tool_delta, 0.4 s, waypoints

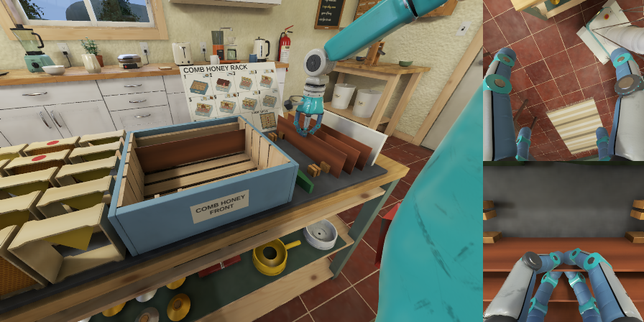R 218 271 567, 0 100 -1, 38 1 93, 1, tips 0 -8 123, 8 0 123, 0 7 123, -8 0 123. L -415 -90 -161, 0 100 0, 70 0 72, 126, tips 0 73 123, 73 0 123, 0 -73 123, -73 0 123. Base. Head -46 34. Camera 357, 0 56 83, 100 0 0

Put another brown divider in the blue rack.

R500500462500500500499t500524481i466500469m500466469r532500471 L500500500500500500500 B499500500
